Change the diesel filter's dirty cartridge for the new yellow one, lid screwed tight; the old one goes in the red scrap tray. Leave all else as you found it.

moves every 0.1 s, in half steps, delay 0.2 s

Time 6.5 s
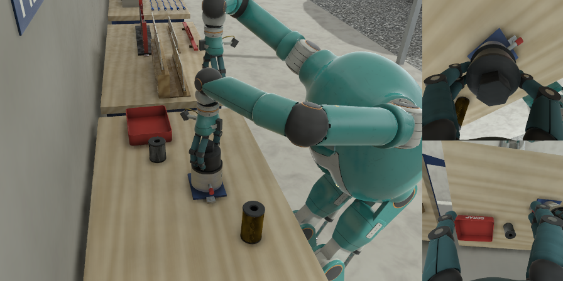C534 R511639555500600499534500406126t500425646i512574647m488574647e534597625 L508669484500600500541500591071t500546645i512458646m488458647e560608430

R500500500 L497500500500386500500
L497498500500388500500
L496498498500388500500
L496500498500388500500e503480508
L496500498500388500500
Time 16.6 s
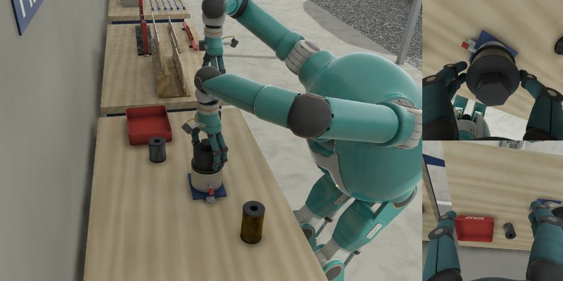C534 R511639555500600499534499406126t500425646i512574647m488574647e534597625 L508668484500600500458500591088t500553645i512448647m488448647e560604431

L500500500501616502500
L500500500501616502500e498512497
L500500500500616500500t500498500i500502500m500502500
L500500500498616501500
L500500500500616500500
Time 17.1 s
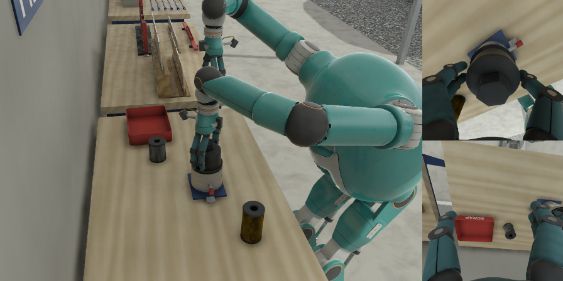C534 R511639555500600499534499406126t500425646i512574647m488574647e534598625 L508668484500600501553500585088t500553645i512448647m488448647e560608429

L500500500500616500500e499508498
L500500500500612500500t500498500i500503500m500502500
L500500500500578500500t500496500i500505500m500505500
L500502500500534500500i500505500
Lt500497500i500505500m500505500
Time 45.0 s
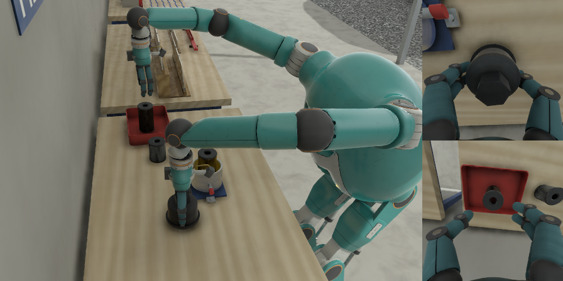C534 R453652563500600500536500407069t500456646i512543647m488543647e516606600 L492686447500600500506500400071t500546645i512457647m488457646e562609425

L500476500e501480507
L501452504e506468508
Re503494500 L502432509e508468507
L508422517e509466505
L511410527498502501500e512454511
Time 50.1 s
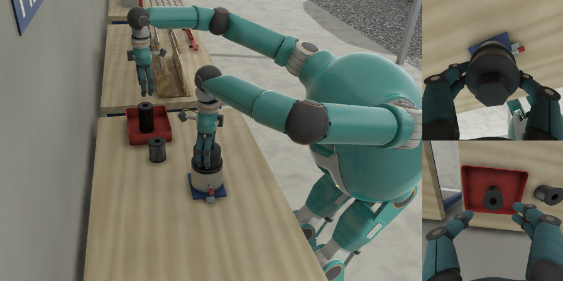C534 R453652563500600500536500407069t500456646i512543647m488543647e516605600 L508667484500600499534501594071t500546645i512457646m488457646e560608430

L497500500500610500500e500506497
L497500500502598499500
L497500500502580499500
L499500498500558500500
L499502498500540500500t500472495i500522497m500522497
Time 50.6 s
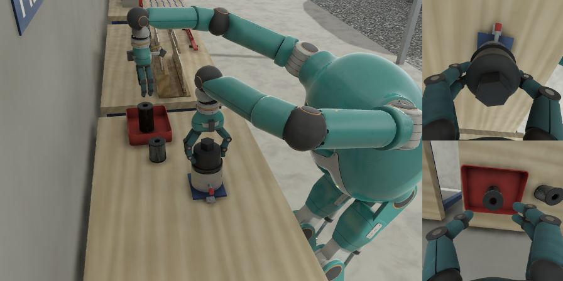C534 R453652563500600500536500407069t500456646i512543647m488543647e516605600 L508667484500600500599500513071t500546645i512458646m488458646e559612429

L499502498502522499500t500490500i500508500m500508500
L499500498500508497500t500501500i500499500m500499500
L500500500499502498500t500502500i500498500m500498500
L500502500t500503500i500497500m500497500
Lt500503500i500496500m500496500
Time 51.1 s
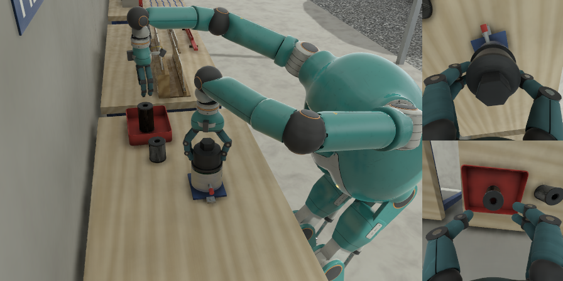C534 R453652563500600500536500407069t500456646i512543647m488543647e516605600 L508667484500600500599500486075t500548645i512456647m488457646e559613429

L500500500500492500500t500506500i500492500m500492500
L500500500500452500500t500504500
L500500500500408500500t500502500i500496500
L500500500500388500500m500498500e503482500
L501498502500384500500
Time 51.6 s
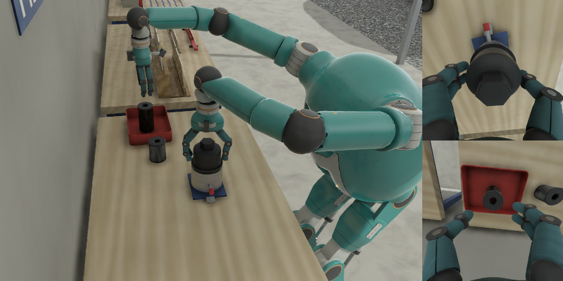C534 R453652563500600500536500407069t500456646i512543647m488543647e516605600 L508668484500600500600500502087t500554645i512449647m488450646e559612429

L500498503500384500500
L500500500500384500500
L500500500500384500500
L500500500500384500500e506484501
L500500500500384500500
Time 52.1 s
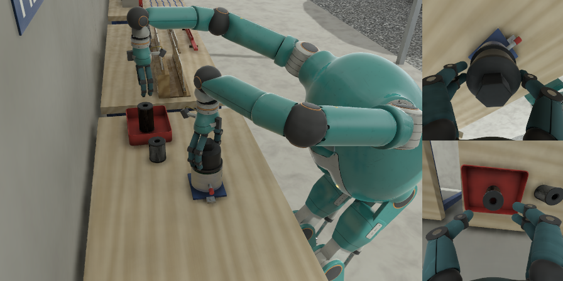C534 R453652563500600500536500407069t500456646i512543647m488543647e516605600 L508668484500600500534500594088t500553645i512448647m488448646e560608430

L500498500500384500500
L500500500500384500500
L500498500500384500500e503478508
L500498500500384500500
L500500500500384500500
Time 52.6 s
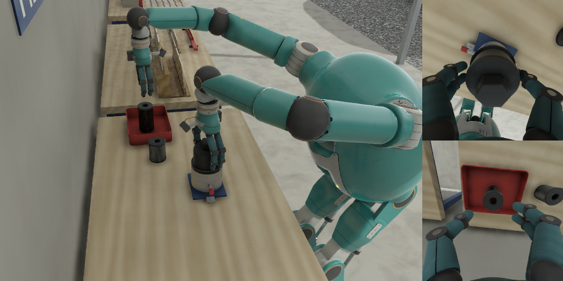C534 R453652563500600500536500407069t500456646i512543647m488543647e516605600 L508668484500600500432500573088t500553645i512448647m488448646e561603431

L500502500500384500500
L500500500500384500500
L500498500500384500500e506474511
L500498500500384500500t500498500i500501500m500501500
L498498501500384500500t500495500i500503500m500504500
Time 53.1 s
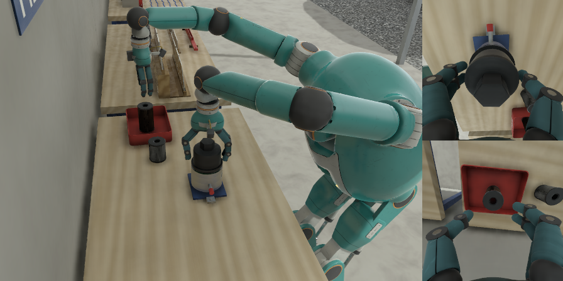C534 R453652563500600500536500407069t500456646i512543647m488543647e516605600 L508667484500600500402500482088t500553645i512448647m488448646e561600432

L500500500500384500500t500499500i500501500m500501500
L500500500500384500500t500495500i500503500m500504500
L501500502502392499500t500499500i500503500m500504500
L501500502502430499500t500497500i500505500m500505500
L500500500500472500500t500498500i500505500m500505500
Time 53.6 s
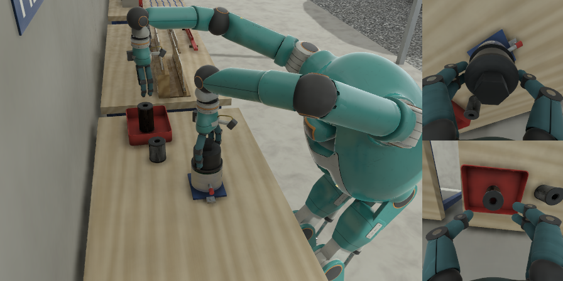C534 R453652563500600500536500407069t500456646i512543647m488543647e516605600 L508667484500600500472500404083t500550645i512450647m488450646e563594435

Lt500497500i500505500m500505500
Li500505500m500505500
Lt500501500i500501500m500501500
Lt500487500i500511500m500511500
Lt500473497i500521498m500520498
Lt500464492i500528495m500527495
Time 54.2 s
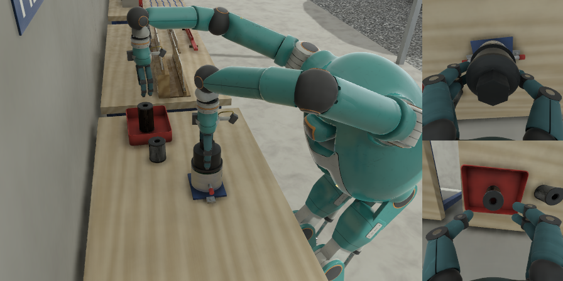C534 R453652563500600500536500407069t500456646i512543647m488543647e516605600 L508667484500600500504500400074t500547645i512455647m488456646e563592436

L499500498500508500500
L500500500500550500500t500464491i500530494m500529494e499504498
L500500500500594500500
L500500500500612500500
L499500498500616500500
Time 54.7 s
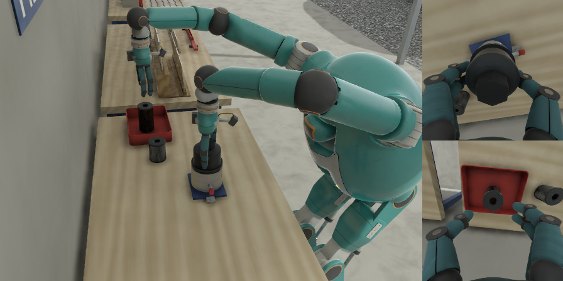C534 R453652563500600500536500407069t500456646i512543647m488543647e516605600 L508667484500600500477500403071t500545645i512456647m488457646e563593436

L499500498498618501500
L499500498498616501500
L499500498500616500500e498512494
L499500498501616502500
L498500497501616502500
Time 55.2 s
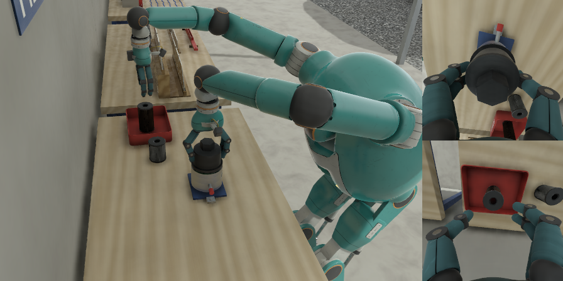C534 R453652563500600500536500407069t500456646i512543647m488543647e516605600 L508667484501600500401500487071t500544645i512456647m488457646e561600433

L498500497498616501500
L498500497500618503500
L498500497501618502500
L498500497501616502500e498514494
L498500497501616502500
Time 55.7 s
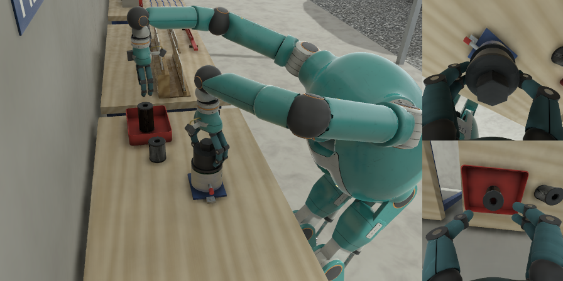C534 R453652563500600500536500407069t500456646i512543647m488543647e516605600 L508667484500600500445500584071t500545645i512456647m488457646e560605431

L496500498501616502500
L496500498501616502500
L496500498501618502500e498512497
L496500498501618502500
L497500500501616502500
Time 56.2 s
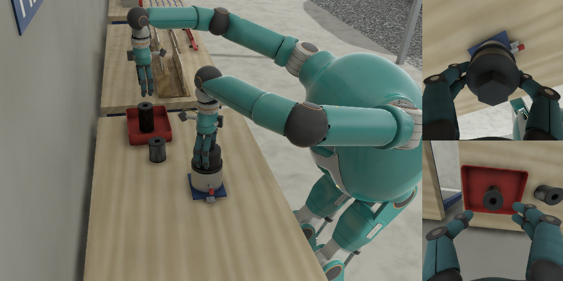C534 R453651563500600500536500407069t500456646i512543647m488543647e516605600 L508668484500600500550500586071t500545645i512457646m488458646e559609430

L497500500502614499500
L497500500502600499500e497504502
L497500500500582500500
L498500501500560500500
L500500500500540500500t500472495i500522497m500521497
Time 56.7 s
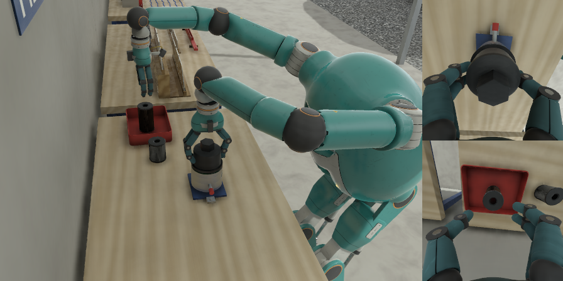C534 R453652563500600500536500407069t500456646i512543647m488543647e516605600 L508668484500600500600500506071t500545645i512457646m488458646e559612429

L500500500500522500500t500490500i500508500m500507500
L499500498502510499500t500501500i500499500m500499500
Lt500502500i500498500m500498500
L500500500t500503500i500497500m500497500
Lt500503500i500496500m500496500
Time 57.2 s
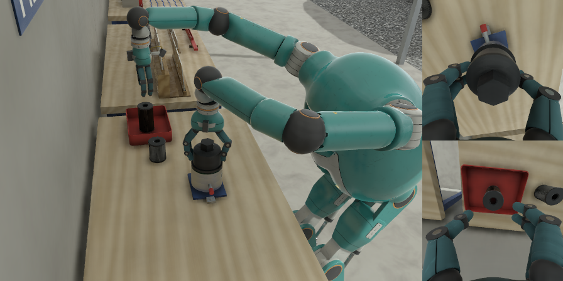C534 R453652563500600500536500407069t500456646i512543647m488543647e516605600 L508668484500600500599500486074t500547645i512456647m488457646e559613429

L500500500500492500500t500507500i500492500m500492500
L500500500500450500500t500505500i500494500
L500500500499406498500t500502500
L501500502499388498500m500498500
L500500503500386500500
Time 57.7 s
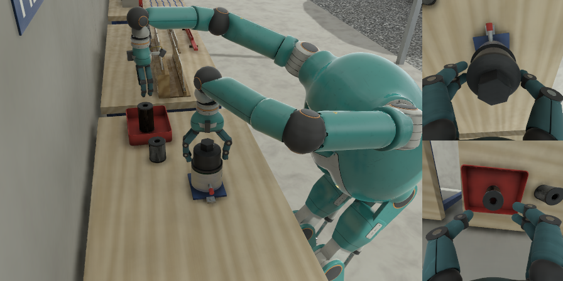C534 R453652563500600500536500407069t500456646i512543647m488543647e516605600 L508668484500600500597500523088t500554645i512448647m488449646e559612429

L500500500500384500500e503484500
L500500500500384500500
L500500500500384500500
L500500500500384500500
L500498500500384500500e504480505
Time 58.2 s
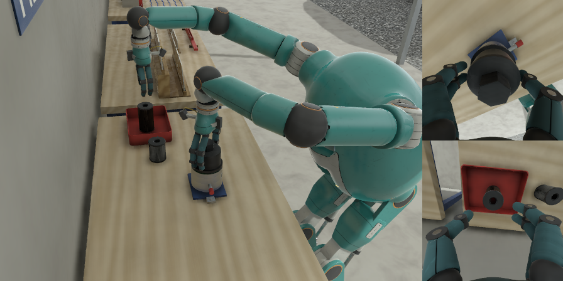C534 R453652563500600500536500407069t500456646i512543647m488543647e516605600 L508668484500600500524500597088t500553645i512448647m488448646e560609430

L500500500500384500500
L500500500500384500500
L500500500500384500500
L500500500500384500500e505478506
L500500500499384498500
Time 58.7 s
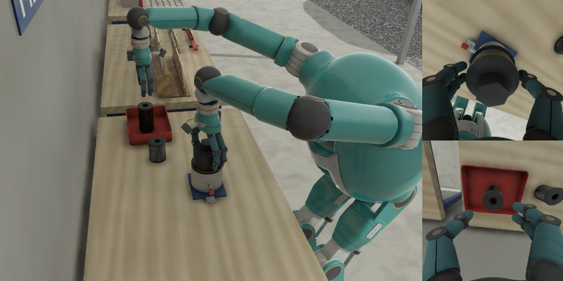C534 R453652563500600500536500407069t500456646i512543647m488543647e516605600 L508668484500600500424500565088t500553645i512448647m488448646e561604431

L500498500500384500500
L500500500500384500500
L500500500500384500500
L500500500500384500500t500499500m500501500e503478513
L501500502500384500500t500495500i500503500m500503500
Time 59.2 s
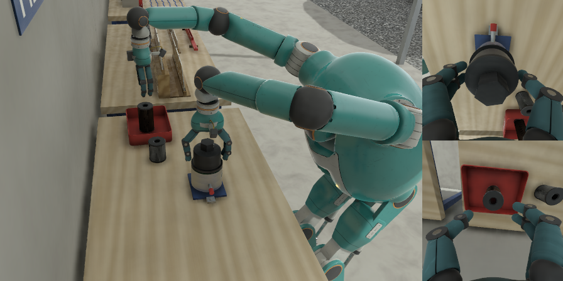C534 R453652563500600500536500407069t500456646i512543647m488543647e516605600 L508668484500600500408500461088t500553645i512448647m488448646e562599433

L501500502500384500500t500498500i500502500m500502500
L500500500502384499500t500495500i500504500m500504500
L500500500502392499500t500499500i500503500
L498500501500432500500t500498500i500505500m500505500
L500500500500474500500t500498500i500505500m500505500
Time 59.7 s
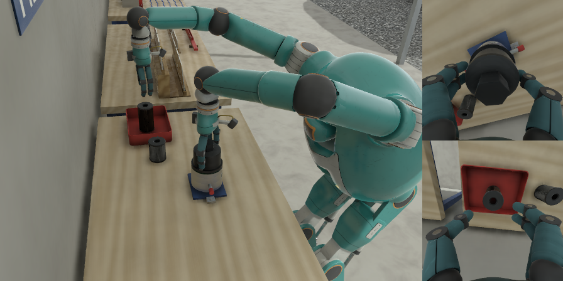C534 R453652563500600500536500407069t500456646i512543647m488543647e516605600 L508668484500600500491500400080t500549645i512451647m488451646e563594436

L500500500500494500500t500497500i500505500m500505500
Li500505500m500505500
Lt500499500i500502500m500502500
Lt500486499i500511499m500511499
Lt500472496i500521498m500521498
Lt500465493i500528496m500527496
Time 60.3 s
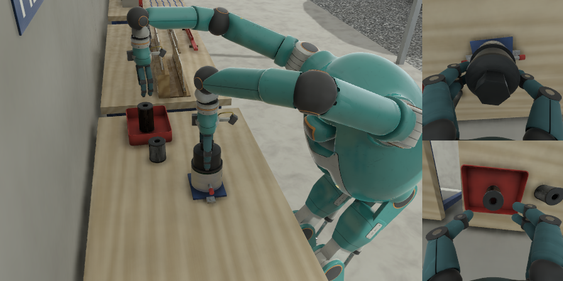C534 R453652563500600500536500407069t500456646i512543647m488543647e516605600 L508668484500600500503500400073t500546645i512456646m488456646e563593436

L500500500500508500500
L500500500500548500500t500464491i500530494m500530494e500502497
L500500500500592500500
L500500500500614500500
L502500499500618500500
L500500497500616500500
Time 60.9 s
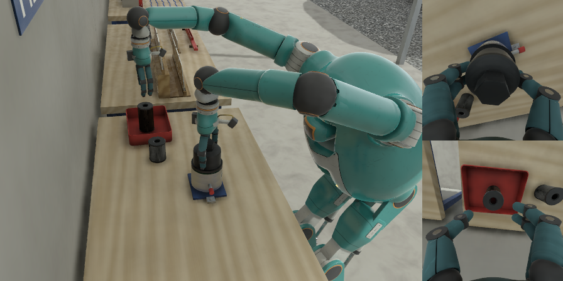C534 R453652563500600500536500407069t500456646i512543647m488543647e516605600 L508668484500600500457500410071t500545645i512457646m488457646e562596435

L500500497500616500500
L500500497501616502500e498514491
L500500497501616502500
L499500496498618501500
L498500497498618501500
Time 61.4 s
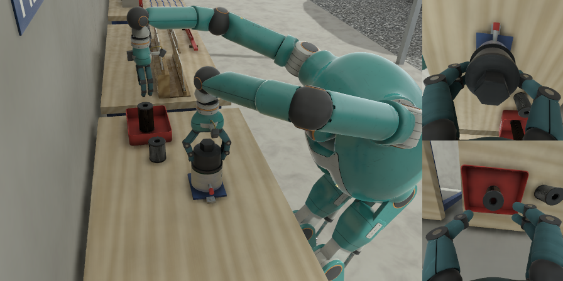C534 R453652563500600500536500407069t500456646i512543647m488543647e516605600 L508668484500600500401500487071t500545645i512457646m488457646e561600432

L498500497500616500500
L498498497501616502500
L496500495501616502500e499512493
L496500495501616502500
L496500498501616502500
